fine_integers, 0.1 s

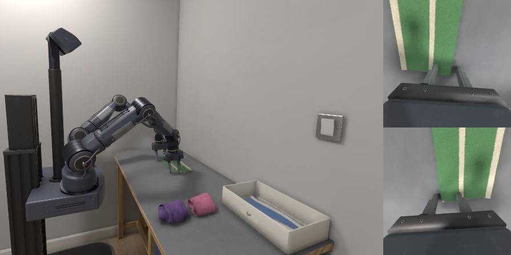R 573 -43 776, 10 0 -100, 99 -2 10, 46. L 580 219 778, 10 -1 -100, -99 2 -10, 46. Base. Camera 65 -1225 1231, 46 88 -14, 89 -46 4
57332,-4285,77645,21968,21440,1057,4594,58016,21914,77758,-21487,21964,-1119,4643,0,0,0

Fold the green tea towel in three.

57410,-4248,77376,21969,21438,1061,4594,58032,21873,77500,-21482,21967,-1119,4644,-3,5,1
